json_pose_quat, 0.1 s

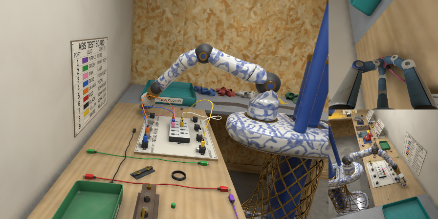R 689 -307 39, 35 -66 -67, -31 59 -75, 6, tips 0 -7 143, 12 5 145, -13 4 146. Base. Camera 524 1164 516, 2 -95 -31, -100 -5 8
{"arm": {"position": [0.689, -0.307, 0.039], "rotation": [0.099, -0.222, 0.885, -0.397], "gripper": 0.006, "thumb": [0.000, -0.007, 0.143], "index": [0.012, 0.005, 0.145], "middle": [-0.013, 0.004, 0.146]}, "base": [0.000, 0.000, 0.000]}

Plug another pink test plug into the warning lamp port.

{"arm": {"position": [0.688, -0.303, 0.072], "rotation": [0.099, -0.213, 0.900, -0.367], "gripper": 0.012, "thumb": [0.000, 0.007, 0.134], "index": [-0.015, -0.007, 0.126], "middle": [0.016, -0.007, 0.125]}}
